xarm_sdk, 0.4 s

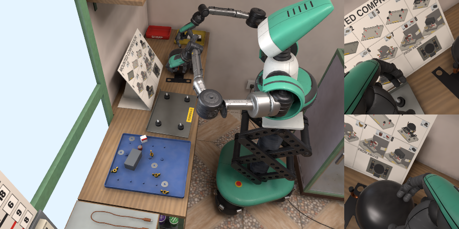R 575 -292 985, -9 26 -96, 99 7 -8, 50, tips 15 15 124, 24 79 125, 6 79 125, -10 40 66, -21 39 60. L 555 -37 982, -6 -23 -97, -100 3 5, 50, tips 15 -14 124, 23 -80 126, 6 -80 125, -10 -41 66, -22 -39 59. Base. Camera 288 1082 1848, 18 -66 -73, -97 -26 0
right.set_servo_cartesian([575.0, -291.9, 984.6, -175.5, -15.2, 92.9])
right.set_gripper_position(439)
right.move_thumb(15.0, 14.7, 124.0)
right.move_index(23.8, 79.2, 125.1)
right.move_middle(6.3, 79.3, 125.1)
right.move_ring(-9.8, 40.0, 66.3)
right.move_little(-20.7, 39.0, 59.8)
left.set_servo_cartesian([554.7, -36.8, 981.9, 177.0, -13.3, -91.0])
left.set_gripper_position(444)
left.move_thumb(14.9, -14.5, 124.5)
left.move_index(23.4, -79.6, 125.8)
left.move_middle(6.4, -79.6, 125.4)
left.move_ring(-9.7, -40.5, 66.3)
left.move_little(-21.5, -39.2, 59.4)
base.move(0.0, 0.0, 0.0)

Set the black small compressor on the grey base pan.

right.set_servo_cartesian([575.1, -291.8, 984.9, -175.5, -15.2, 92.9])
right.set_gripper_position(442)
right.move_thumb(15.0, 14.5, 123.9)
right.move_index(23.8, 79.3, 125.0)
right.move_middle(6.2, 79.8, 124.8)
right.move_ring(-10.3, 40.5, 66.2)
right.move_little(-20.3, 39.0, 59.8)
left.set_servo_cartesian([567.2, -76.4, 994.5, 176.5, -15.2, -86.3])
left.set_gripper_position(445)
left.move_thumb(14.7, -14.4, 124.4)
left.move_index(23.4, -79.8, 125.8)
left.move_middle(6.4, -79.7, 125.4)
left.move_ring(-9.7, -40.8, 65.5)
left.move_little(-20.9, -38.9, 59.8)
base.move(0.1, 0.0, 0.0)
